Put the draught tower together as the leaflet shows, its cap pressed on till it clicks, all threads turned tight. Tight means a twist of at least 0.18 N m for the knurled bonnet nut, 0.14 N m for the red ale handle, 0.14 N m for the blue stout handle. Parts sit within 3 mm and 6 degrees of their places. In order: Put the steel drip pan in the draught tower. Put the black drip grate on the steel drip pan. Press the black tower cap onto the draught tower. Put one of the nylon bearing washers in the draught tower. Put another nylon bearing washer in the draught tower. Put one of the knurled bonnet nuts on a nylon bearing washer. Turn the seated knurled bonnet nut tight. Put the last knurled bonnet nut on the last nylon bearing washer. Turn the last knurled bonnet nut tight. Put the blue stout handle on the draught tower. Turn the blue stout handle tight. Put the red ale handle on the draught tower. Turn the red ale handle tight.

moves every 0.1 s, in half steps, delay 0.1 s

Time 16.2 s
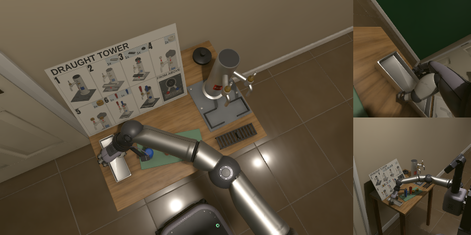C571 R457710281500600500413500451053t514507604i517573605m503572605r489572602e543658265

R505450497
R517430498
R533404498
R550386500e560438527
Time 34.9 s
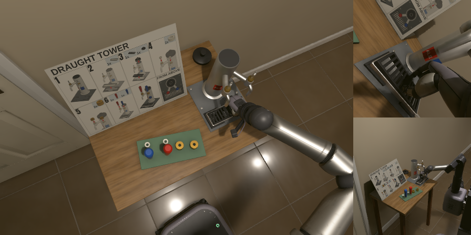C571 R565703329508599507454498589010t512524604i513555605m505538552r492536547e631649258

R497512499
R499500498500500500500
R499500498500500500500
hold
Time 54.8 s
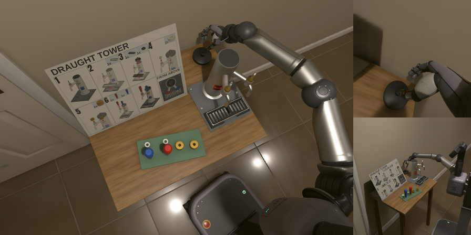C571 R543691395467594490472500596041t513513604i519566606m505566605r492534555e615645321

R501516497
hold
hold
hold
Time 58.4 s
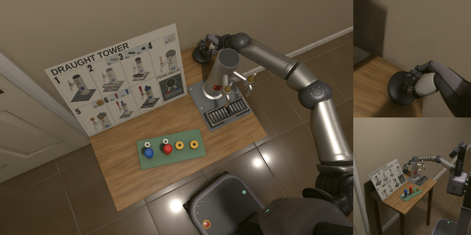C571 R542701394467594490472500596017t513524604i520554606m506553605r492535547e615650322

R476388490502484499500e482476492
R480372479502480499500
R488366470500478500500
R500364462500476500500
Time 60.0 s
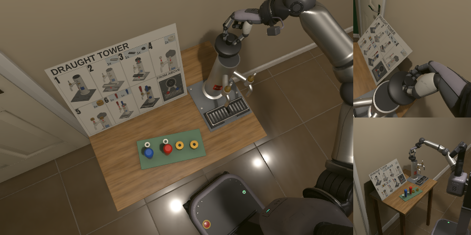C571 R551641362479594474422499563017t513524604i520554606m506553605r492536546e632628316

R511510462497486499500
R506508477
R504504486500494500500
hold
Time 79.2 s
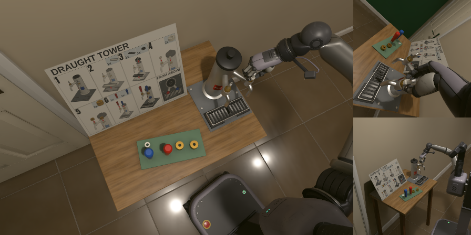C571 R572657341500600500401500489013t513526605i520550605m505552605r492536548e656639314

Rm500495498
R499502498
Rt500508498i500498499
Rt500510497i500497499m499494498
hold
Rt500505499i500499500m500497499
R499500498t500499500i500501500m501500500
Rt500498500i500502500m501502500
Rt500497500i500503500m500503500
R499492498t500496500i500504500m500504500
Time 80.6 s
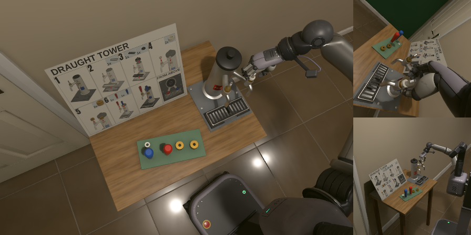C571 R572654340500600500401500490033t513516604i520561605m506562606r492535550e655638314

R499460498r500499504
hold
R499494498
Rr500500501
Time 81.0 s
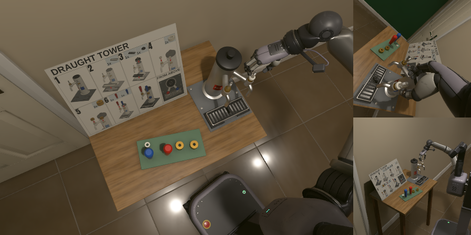C571 R572648340500600500401500489037t513515605i520564605m506564606r492534555e653635313

hold
R497498495
R494498485
R489496467500498500500
R476496438500496500500
R461498414500492500500t500501500e496496500
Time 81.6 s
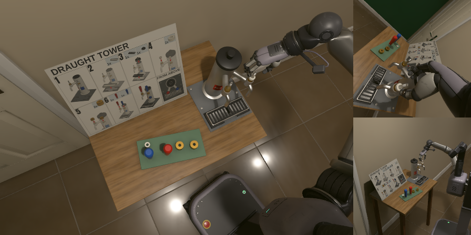C571 R571648339500600500401500489037t513514605i520564605m506564606r492534555e653635313

R438506397500490500500e480490504
R419516396500488500500t500502500m500499500e462486509
R400534411500488500500t500501500i500499500
R389548428500488500500t500501500i500499500
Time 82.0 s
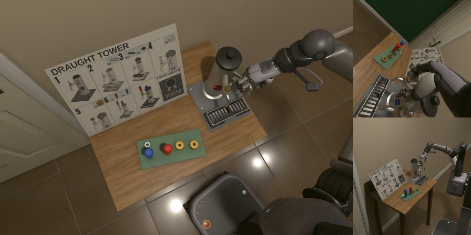C571 R563648324500600500401500484036t513515605i520564605m506564606r492534555e651633314

R382562445500488500500
R381568455500488500500t500501500m500499500
R380574463498488501500e399506516
R380576467499488503500t500501500e391514513
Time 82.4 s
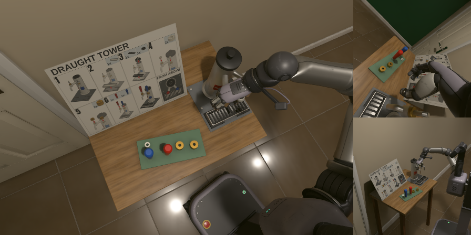C571 R544657314501600500403501477034t513516605i520563605m506563606r492534555e638630316

R379576470499488503500e387522509
R379576470501488502500t500501500m500499500
R379578470501488502500i500499500m500500499
R379578470501488502500i500501500m500499500
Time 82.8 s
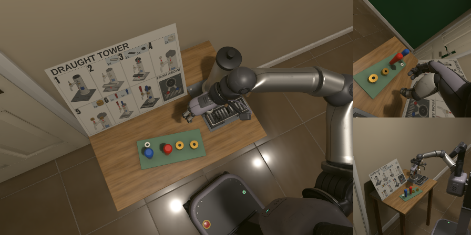C571 R524670309501600500404501471033t513517605i520563605m506562606r492534555e619633318

R381578469501488502500i500499500
R382578466501488502500e381552469
R386578461501488502500e383558461
R393578458501490502500e390558452
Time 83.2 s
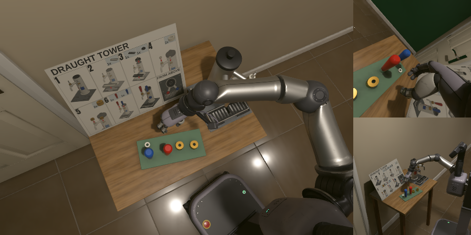C571 R505683304501600500407500464032t513517605i520562605m506561605r492534555e599639314

R411570457501490502500m500501500e408552452
R433558459501492502500e427546457
R458540468
R475524479501496502500
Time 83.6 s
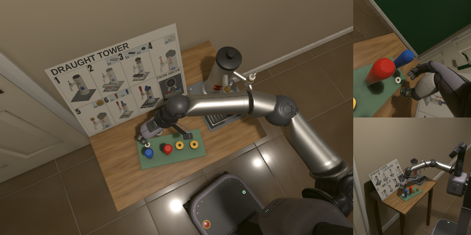C571 R489695297501600500409500458032t513517605i520562605m506562606r492534555e583648307

R490512490
R495504496
hold
hold
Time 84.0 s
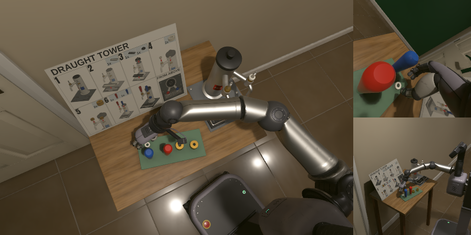C571 R486698294500600500410500457032t513517605i520562605m506562606r492534555e580650304

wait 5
R502498499
hold
hold
hold
R502506499
R502516499
R502530499502500499500
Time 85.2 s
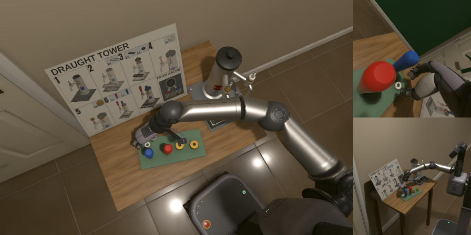C571 R486699294500600500410500457032t513517605i520562605m506562606r492534555e580650305

R500538500
R499542498
R499540498
R501532497
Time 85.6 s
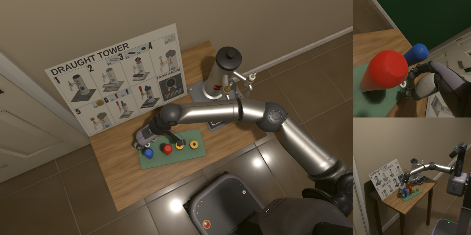C571 R486705295500600500410500457032t513517605i520562605m506562606r492534555e580653304

R502526499t500504500i500497500m500495500
R502516499t500510500i500489500m500489500
Rt500505499i500499500m500497499
R502504499t500502500i500498500m500497500
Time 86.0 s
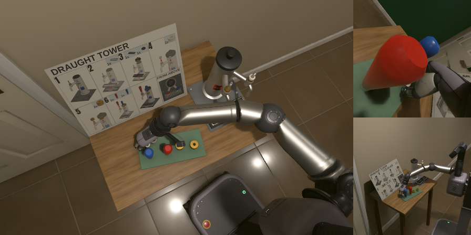C571 R486709294500600500410500457021t513523605i520556605m506556606r492534555e579655304

Rt500504500i500496500m500495500
Rt500502500i500496500m500495500
Rt500503500i500495500
R502504499t500503499i500499499
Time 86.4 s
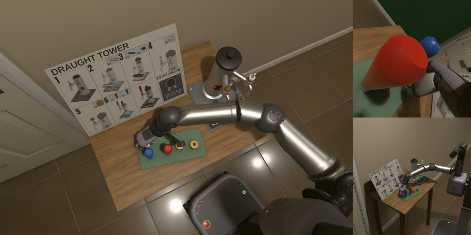C571 R486709294500600501410500457016t513525604i520553605m506555606r492534555e579655305

Rt500507498i499497499m499495498r500500498
Rt501511497i499496499m499493498
Ri499495499r500500497
Rm500494498
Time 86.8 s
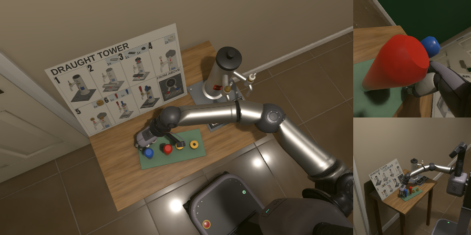C571 R486709294500600501410500457013t513527604i520552605m505554605r492534554e579655304

Rr500500498
Rm500493497r500500498
Rm500493498r500500498
hold
Rt500509497m500494498r500500498
R502496499
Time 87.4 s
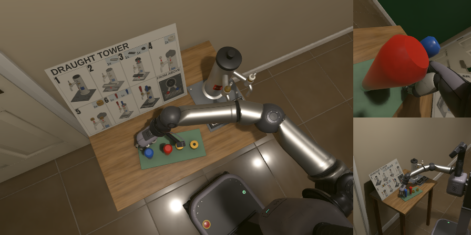C571 R486709294500600500410500457013t513527604i520552605m505553605r492534551e579655304

R502486499
R506468503499504498500r500501498
R516448509500512500500t500506498i500497499m500496498
R536430521500520500500
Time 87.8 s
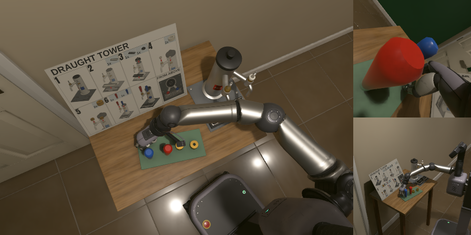C571 R486707295500600500410500457013t513527604i520552605m506553605r492534549e580654305

R559416534500528500500r500501499e569430540
R578408544500534500500t500508498m499496499e592424544
R590406549500536500500t500509498i499497499m499495499
R597406550500536500500t500510497
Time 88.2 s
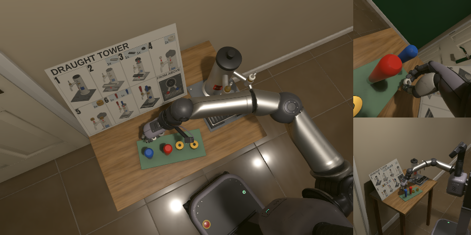C571 R494695300500600500405500470013t513527604i520551605m506553605r492536547e589644310

R600406551499536498500i499496499m500494498
R602406550499536498500t501510497
R602406550499534498500e608446506
R601406548500534500500e606456499
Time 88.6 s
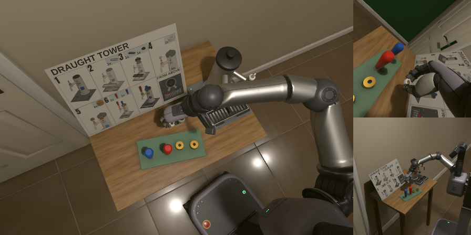C571 R510680308500600500400500491013t513527604i520552605m505553606r492536547e607631314

R601408548500534500500e602464495
R600408551500536500500e598466488
R600408551499536498500e592472485
R599412549499536498500e585478481
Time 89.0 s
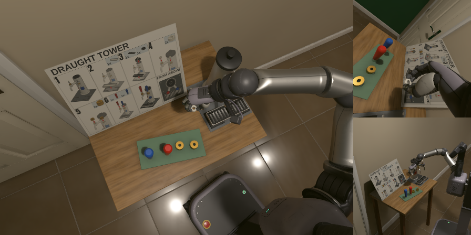C571 R527665317500600500401500511013t513527604i520552605m505553606r492536547e625624314

R596416548499534498500e578484481
R585430545501530497500e566490483
R571446539502526499500
R553464531502520499500
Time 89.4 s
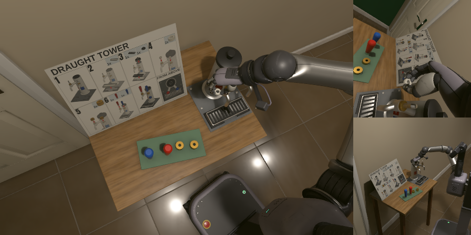C571 R543651325500600500405500530013t513527604i520552605m505553606r492536547e638621311

R537478523500514500500t500506498i499497499m500495498
R524486514499510498500
R514492509
R508496502i500497499
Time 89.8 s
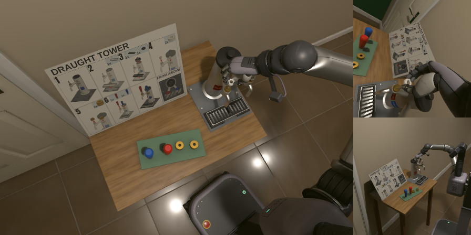C571 R551646330500600500408500539013t513527604i519552605m506553606r492536547e644621309

R503498501502502499500
hold
hold
R498500496500500500500
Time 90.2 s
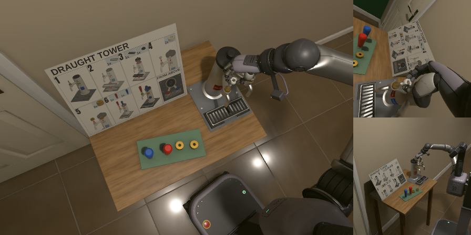C571 R552646331501600500409501541013t513527604i520551605m506553605r492536547e644621309

hold
hold
R499498498
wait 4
R496500497
hold
hold
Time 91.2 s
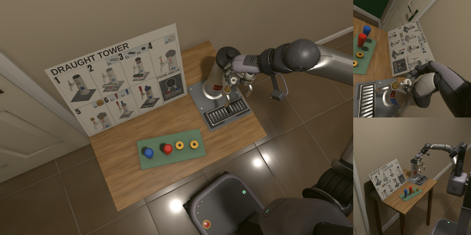C571 R552646331501600500409500541013t513527604i520551605m506553605r492536547e644621309

hold
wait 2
R497500495
R495504496
R495508496
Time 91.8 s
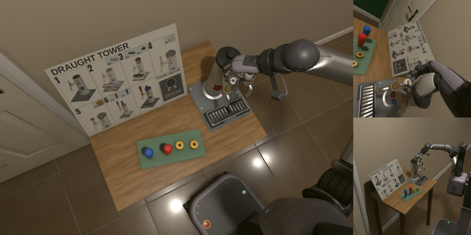C571 R552646331501600500409501541013t513527604i520551605m506553605r492536547e644620309

R498512496
R499512498
R499512498
R499512498
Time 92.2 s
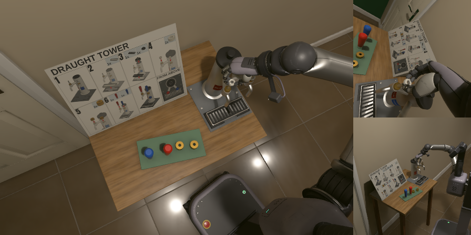C571 R551648330501600500409500541013t513527604i520551605m506553605r492536547e644621309

R499514498
R499514498
R499512498
R499512498
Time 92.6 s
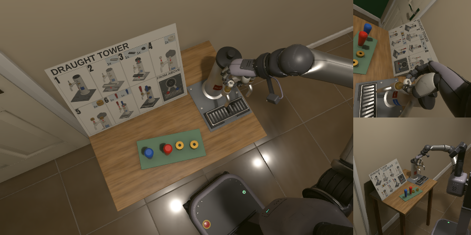C571 R551650330501600500409500541013t513526604i520551605m506553605r492536547e645621310

R499512498
R499514498
R499500498t501508498
hold
